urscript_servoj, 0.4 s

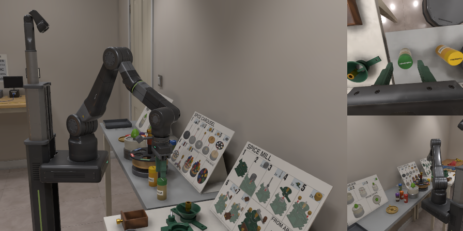R joints 38 44 73 0 62 125, 465 -396 119, 0 0 -100, -30 95 0, 56. Torso joints 491. Camera 474 -1651 641, 3 97 -22, 100 -3 2
servoj([0.6592, 0.7736, 1.2786, 0.0018, 1.0854, 2.1750])
rq_move(125)
set_torso([0.491])

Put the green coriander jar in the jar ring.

servoj([0.6558, 0.8076, 1.2900, 0.0020, 1.0402, 2.1782])
